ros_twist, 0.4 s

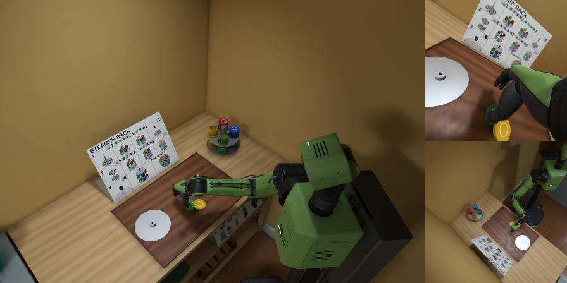R 447 -378 93, 0 0 -100, 55 -84 0, 68, tips 15 5 124, 24 88 125, 6 88 126, -10 40 66. Base. Camera 425 458 1259, -9 -72 -69, -100 8 4

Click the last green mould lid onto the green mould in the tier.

twist: {linear: {x: -0.081, y: -0.044, z: -0.033}, angular: {x: 0.00, y: 0.00, z: -0.41}}
gripper: {position: 0.068}
thumb: {thumb_x: 0.000, thumb_y: 0.000, thumb_z: 0.000}
index: {index_x: 0.000, index_y: 0.000, index_z: 0.000}
middle: {middle_x: 0.000, middle_y: 0.000, middle_z: 0.000}
ring: {ring_x: 0.000, ring_y: 0.000, ring_z: 0.000}
cmd_vel: {linear: {x: 0.000, y: 0.000}, angular: {z: 0.000}}
